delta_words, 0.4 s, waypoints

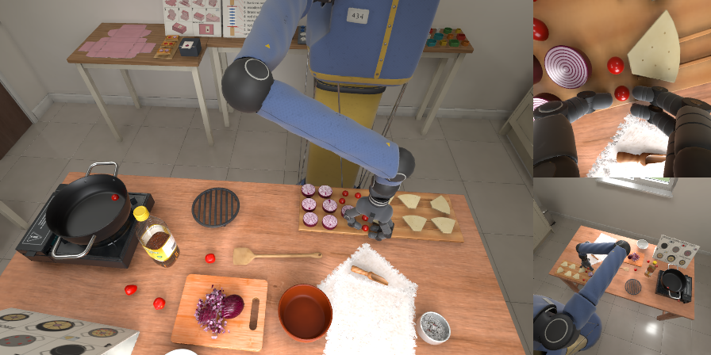R 319 956 549, -1 100 -1, 90 0 -44, 27, tips 0 -26 158, 15 24 159, -15 24 160. Base. Camera 970, -2 77 64, 100 3 0

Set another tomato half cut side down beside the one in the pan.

R left 1 down 1 away 1 tipaway 0 close 8t500505501i500493501m500492501 B500500500
